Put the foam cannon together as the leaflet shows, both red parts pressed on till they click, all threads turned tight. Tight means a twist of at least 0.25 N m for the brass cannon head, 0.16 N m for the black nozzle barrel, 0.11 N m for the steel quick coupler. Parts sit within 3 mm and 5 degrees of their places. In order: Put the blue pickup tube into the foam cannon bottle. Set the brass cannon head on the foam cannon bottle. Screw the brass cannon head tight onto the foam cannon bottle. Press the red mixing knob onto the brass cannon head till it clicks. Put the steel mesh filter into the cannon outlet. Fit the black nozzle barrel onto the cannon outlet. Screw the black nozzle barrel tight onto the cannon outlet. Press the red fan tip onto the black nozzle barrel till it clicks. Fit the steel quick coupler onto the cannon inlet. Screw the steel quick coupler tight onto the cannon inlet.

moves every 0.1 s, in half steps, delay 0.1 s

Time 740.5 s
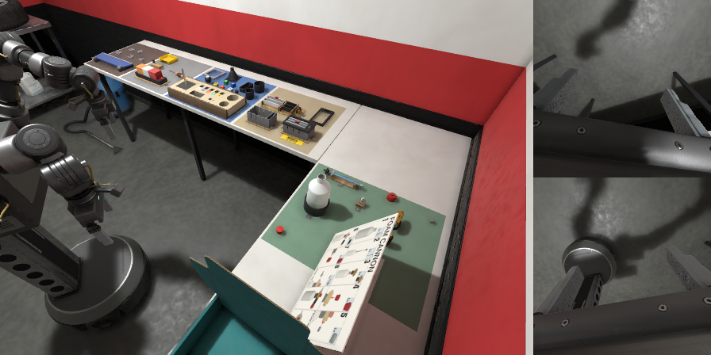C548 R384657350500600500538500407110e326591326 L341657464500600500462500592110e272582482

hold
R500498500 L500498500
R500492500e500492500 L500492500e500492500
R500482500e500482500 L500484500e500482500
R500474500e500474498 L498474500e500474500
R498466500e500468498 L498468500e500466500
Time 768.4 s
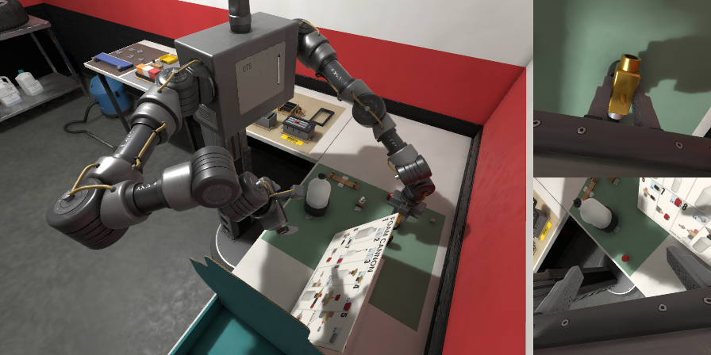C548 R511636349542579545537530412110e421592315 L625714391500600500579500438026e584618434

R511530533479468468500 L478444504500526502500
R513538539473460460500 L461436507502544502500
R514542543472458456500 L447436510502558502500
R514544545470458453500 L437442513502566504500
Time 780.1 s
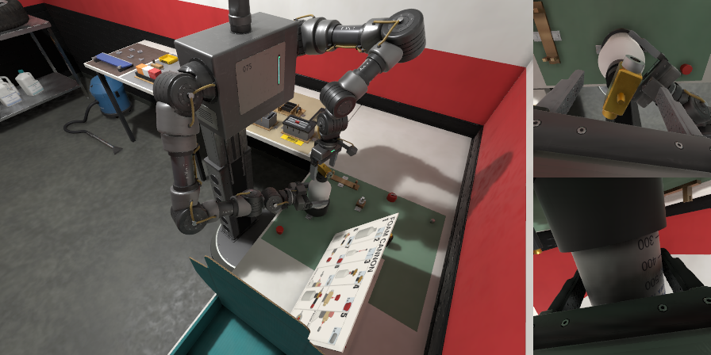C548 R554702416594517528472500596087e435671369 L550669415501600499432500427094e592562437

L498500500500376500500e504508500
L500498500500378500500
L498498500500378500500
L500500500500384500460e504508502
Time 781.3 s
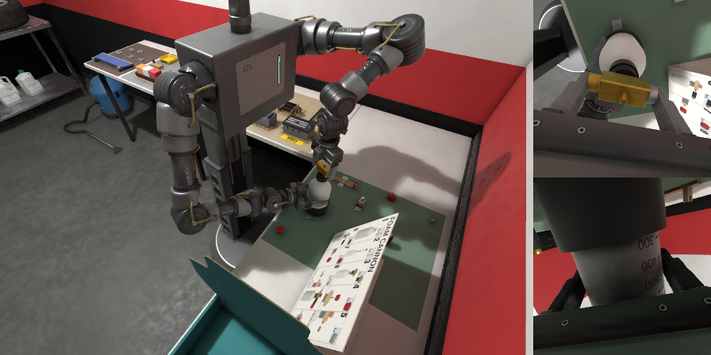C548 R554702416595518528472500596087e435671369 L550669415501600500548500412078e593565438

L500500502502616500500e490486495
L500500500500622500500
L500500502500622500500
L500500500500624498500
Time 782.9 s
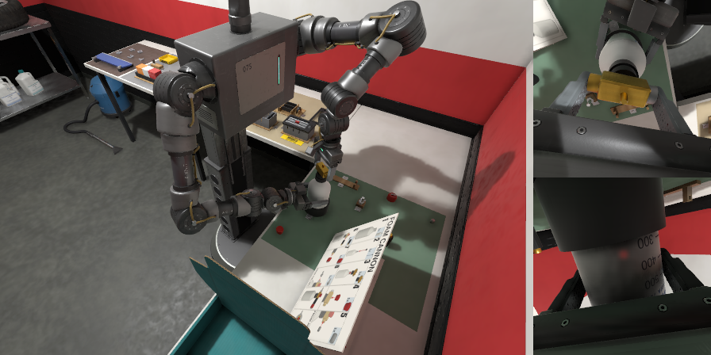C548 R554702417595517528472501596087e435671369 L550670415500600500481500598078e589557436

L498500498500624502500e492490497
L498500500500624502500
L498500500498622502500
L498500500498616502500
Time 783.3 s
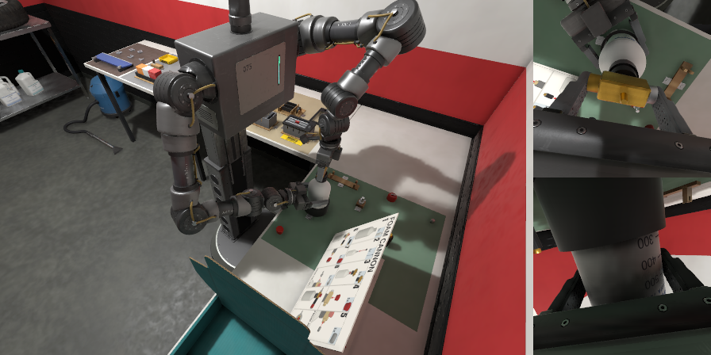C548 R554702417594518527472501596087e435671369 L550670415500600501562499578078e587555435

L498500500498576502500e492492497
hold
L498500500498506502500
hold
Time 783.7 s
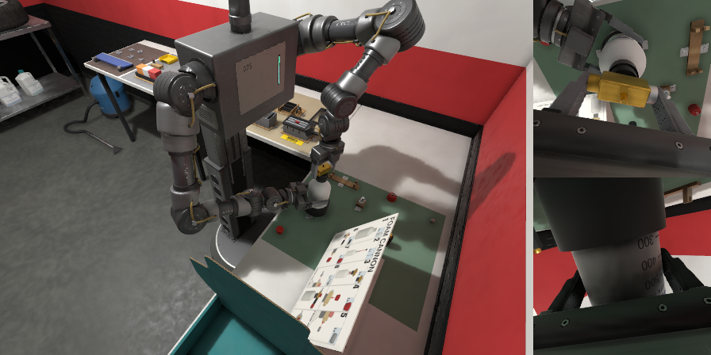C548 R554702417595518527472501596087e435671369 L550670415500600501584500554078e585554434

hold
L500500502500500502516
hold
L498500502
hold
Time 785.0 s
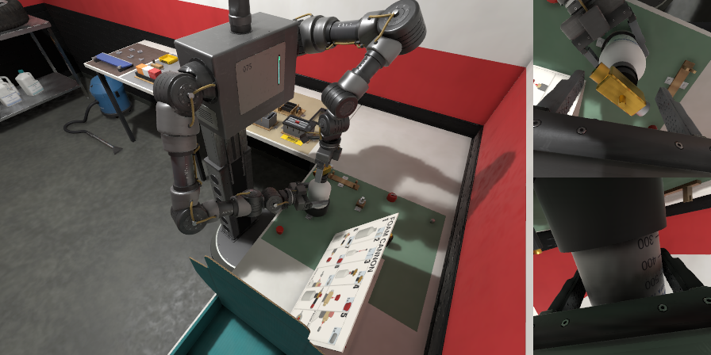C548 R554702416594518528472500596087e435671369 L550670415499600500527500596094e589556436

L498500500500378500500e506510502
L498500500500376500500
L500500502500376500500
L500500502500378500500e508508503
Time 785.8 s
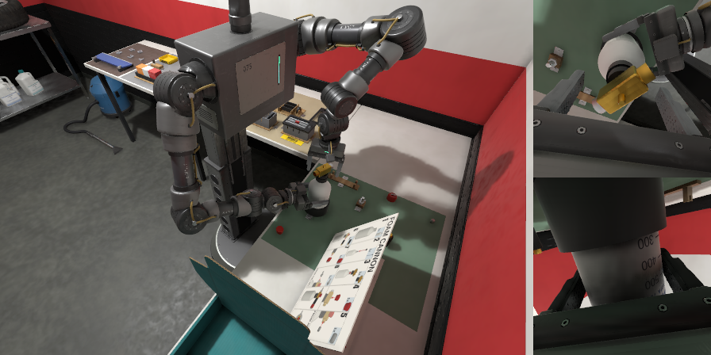C548 R554702416594518528472500596087e435671369 L550670415500600499403500523094e591560437

L500498500500378500500
L498500500500376500500e500508498
L500502500500378500500
L500500500502376500500
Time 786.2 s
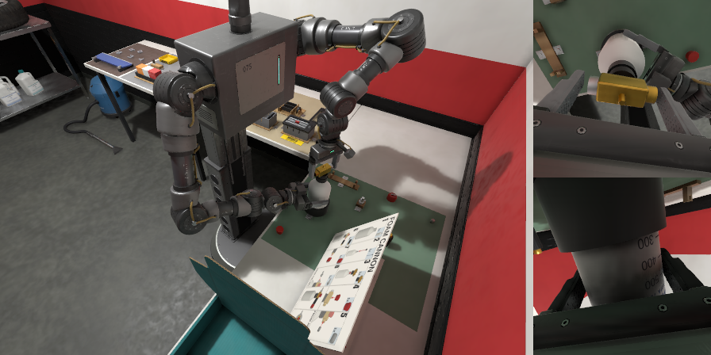C548 R554702416594517528472500596087e435671369 L550670415501600499418500442094e592562437

L498500500500376500500
L498500500500378500500e504508500
L498500502500378500500
L500498500500378500500
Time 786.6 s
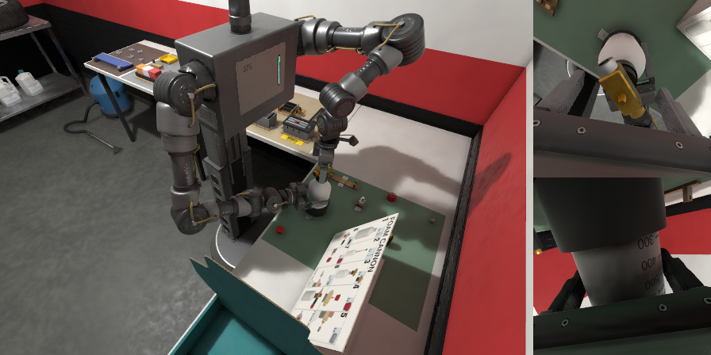C548 R554702416594518528472500596087e435671369 L549670415501600500490500400094e593564437

L500500500500404500460e504506502
L500500500500448500460
L500500500500484500460
L500498500500500500460
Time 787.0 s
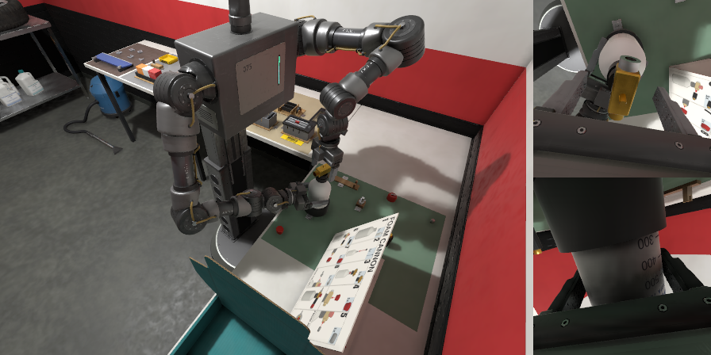C548 R554702416594518528472500596087e435671369 L550670415501600500554500416073e593565437

L500498500500500500460
L500500502500500500460
L500500502500500500463
hold
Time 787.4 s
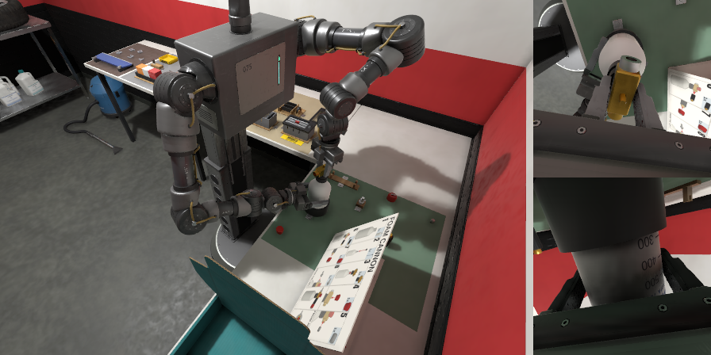C548 R554702416594518528472500596087e435671369 L550670415501600500554500416026e594565437

hold
hold
L498500500500526500500
L498500500500572500500
L498500502500608500500
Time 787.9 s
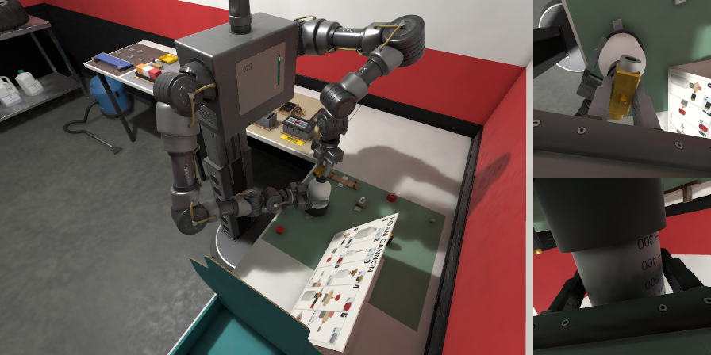C548 R554702416595518528472500596087e435671369 L550670415501600500549500413026e593565437

L500500502500622500500e494490498
L500500502500624500500
L500500502500624500500e492486497
L500502500500622500500
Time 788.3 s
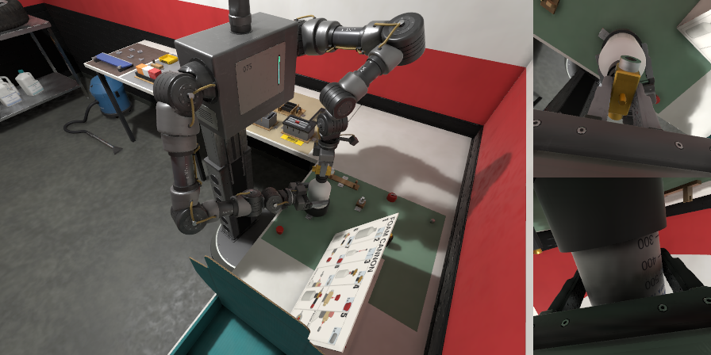C548 R554702416595518528472500596087e435671369 L550670415501600500472500404026e593563437

L500500500500624500500
L500500500500624500500e498490500
L500500500498624500500
L500500500498622500500e494488500
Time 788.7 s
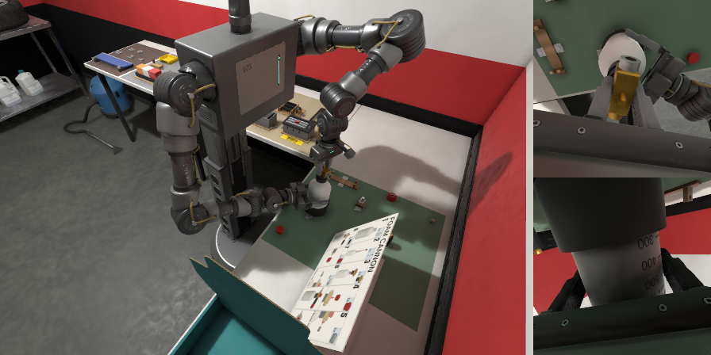C548 R554702416595517528472500596087e435671369 L550670415501600500405500468026e591561437

L498500500500624500500
L498500500500622500500
L500500500500624502500e500492502
L500502500498622502500
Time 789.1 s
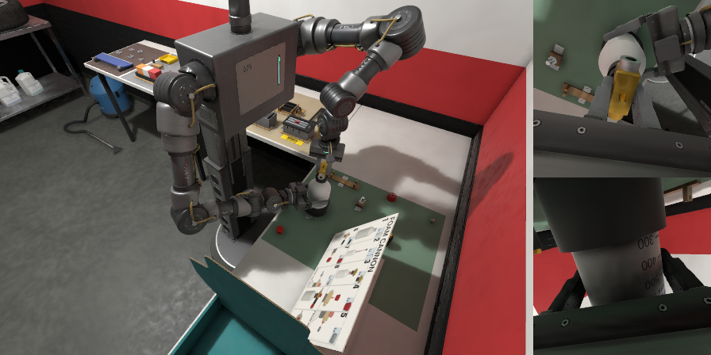C548 R554702416595517528472500596087e435671369 L550670415501600500414501551026e590559436

L500500500500624502500e496490500
L498500500500624502500
L498500498500624502500e492490497
L498500500500624502500
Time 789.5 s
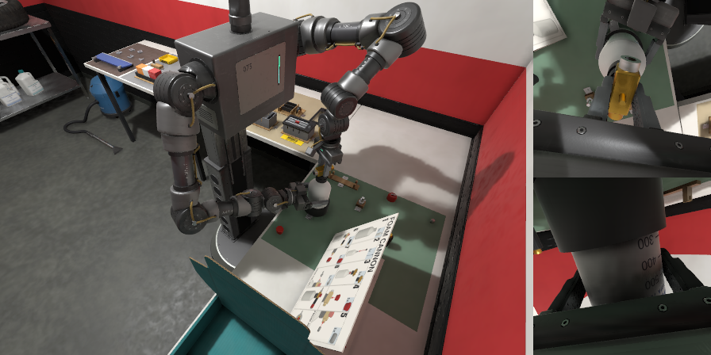C548 R554702416595518528472500596087e435671369 L550670415500600500472500596026e589558436

L498500500500624502500
L498500500500622502500e492490497
L498500500500624502500
L498500500500598502500
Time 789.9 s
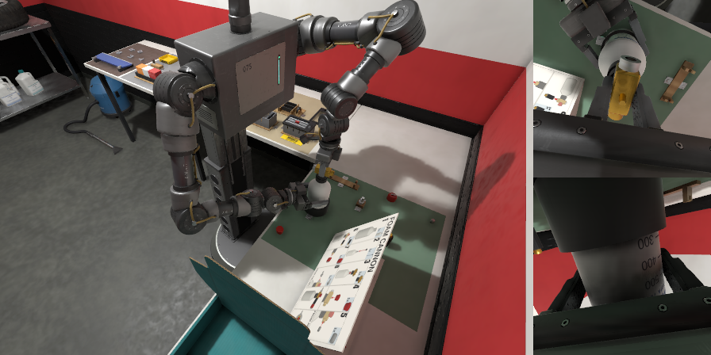C548 R554702416594518528472500596087e435671369 L550670415500600500563500578026e587555435

L498500500500552502500
hold
hold
L498500502
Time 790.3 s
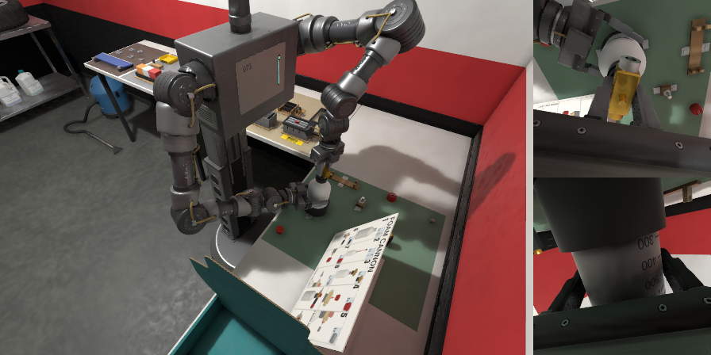C548 R554702416594518528472500596087e435671369 L550670415500600500585500552026e586555435

L498500502500500502540
L498500502500500502540
L498500500500500502540
L500500500500500500540
L500500500500500500540
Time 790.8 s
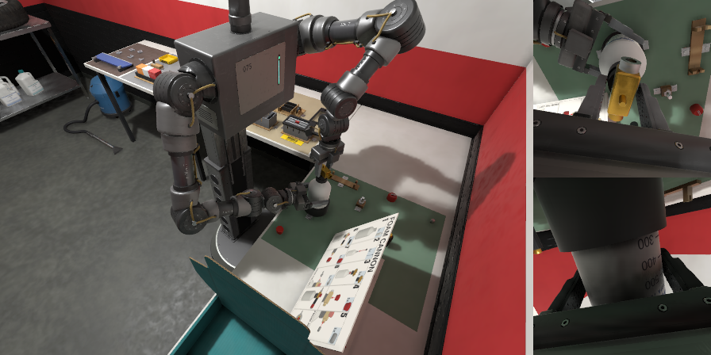C548 R554702416595517528472500596087e435671369 L550670415499600500585501552054e586555435

L500500500500500500533
hold
hold
hold
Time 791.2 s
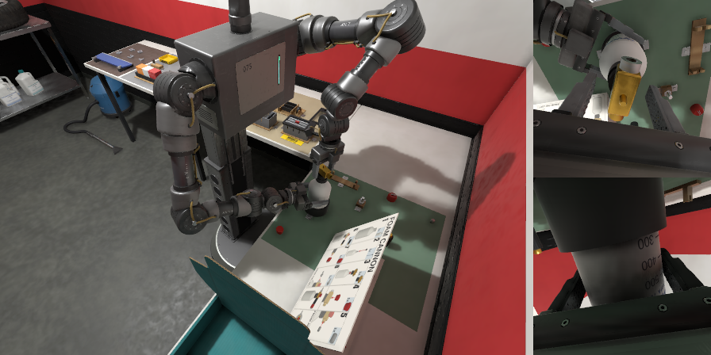C548 R554702416595517528472500596087e435671369 L550671415499600500585500552066e586555435

hold
hold
hold
L498498502500492500500
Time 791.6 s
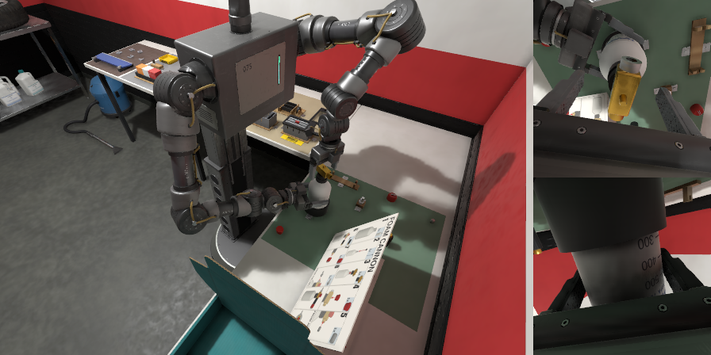C548 R554702416594518528472500596087e435671369 L550671415499600500585500552094e586555435

L500498502500456500500
L500500502500416500500e506504502
L500500500500392500500
L500500500500386500500
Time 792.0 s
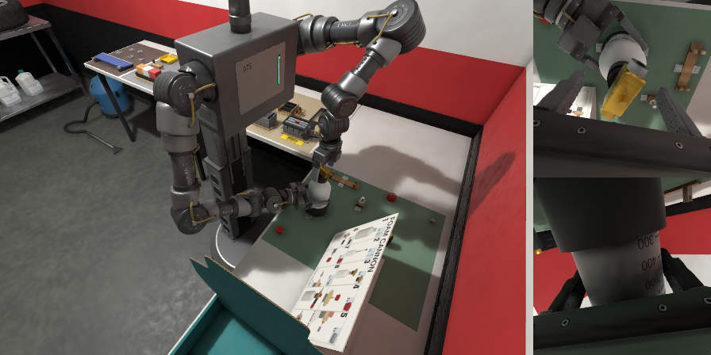C548 R554702416594518528472500596087e435671369 L550670415499600500560500580094e587555435

L500500502500386500500e510510505
L500500502500388500500
L500500502500388500500
L498500502500388500500e506508502
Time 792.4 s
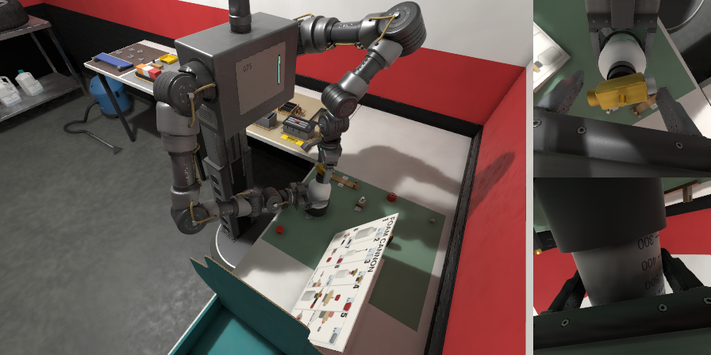C548 R554702416594518528472500596087e435671369 L550670415499600500485500599094e589557436

L498500502500388500500
L500500502500390500500
L500500500500388500500e508510503
L498500500500388500500
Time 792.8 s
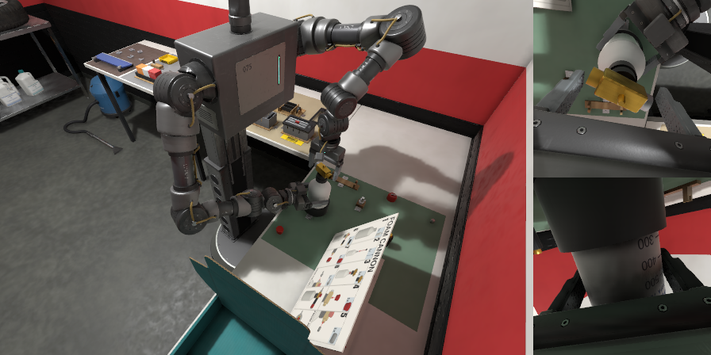C548 R554702416594518528472500596087e435671369 L550671415500600499420500560094e590559436

L498498500500388500500e502504500
L498498502500386500500
L500500500500388500500
L498500500500394500460e500508498
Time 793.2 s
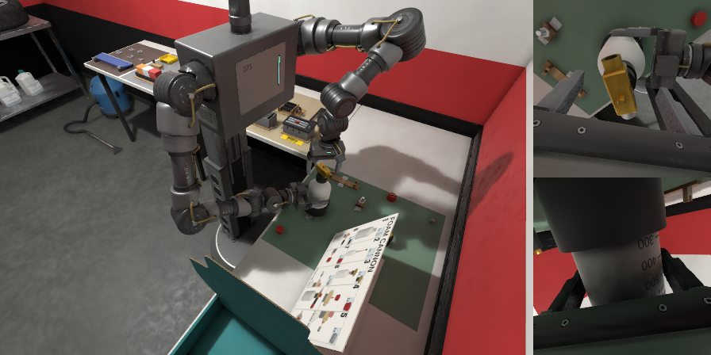C548 R554702416594518528472500596087e435671369 L550670415500600499403500476094e592562437

L500500500500430500460
L500500502500472500460
L500500502500496500460
L498500502500500500460
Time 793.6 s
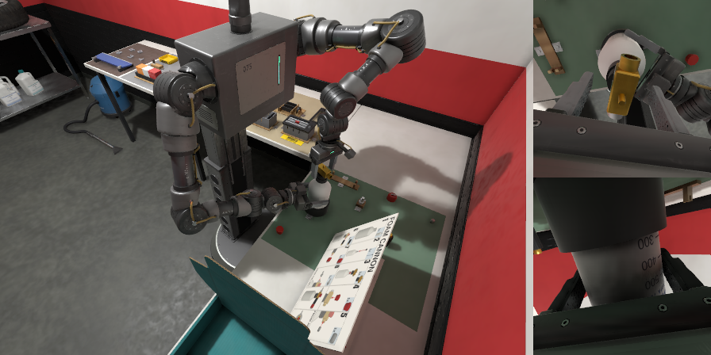C548 R554702416594518528472500596087e435671369 L550671415500600499415500447059e592562437

L500498500500500500460
L500500500500500500460
L500500500500500500470
hold
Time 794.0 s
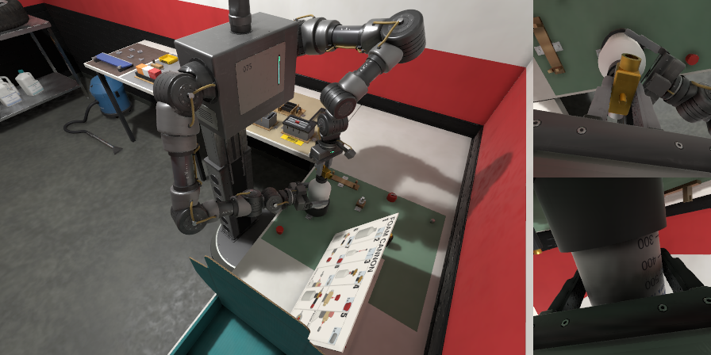C548 R554702416594518528472500596087e435671369 L550670415500600500415500447026e592562437

hold
L498500500500506500500
L500500500500538500500
L500500500500572500500
L500500500500592500500
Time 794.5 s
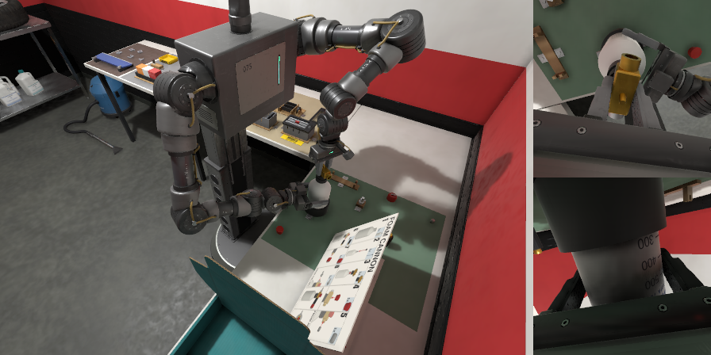C548 R554702416595517528472500596087e435671369 L550670415500600500408500462026e592562437

L500500500498596500500e492492497
L500500500498596500500
L500500500498596500500
R500498500500500500500 L500500498498596500500e496490500
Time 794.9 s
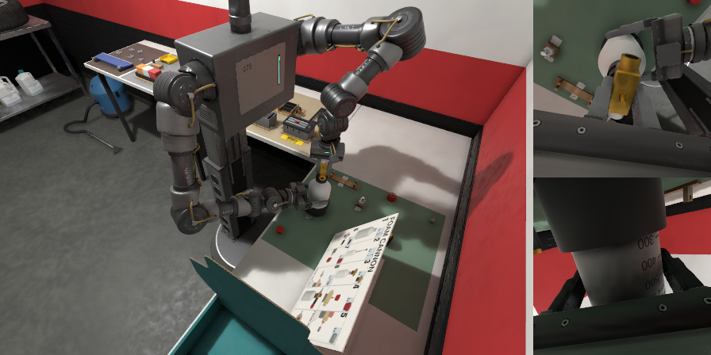C548 R554702416595517527472500596087e435671369 L550671415500600500404500527026e591560436

L500500498498592500500
R500498502 L498500500498562500500
R500498502500500500507 L498500500
hold
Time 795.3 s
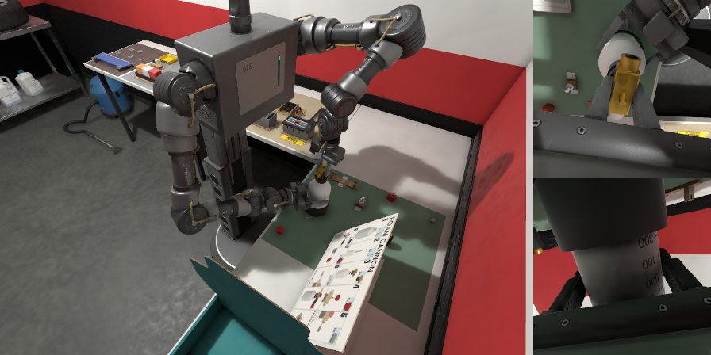C548 R554701416595517527473500596086e435671369 L550671415500600499429501571026e590559436

R500500502
R500500502500498500507
hold
R500500500500500500507
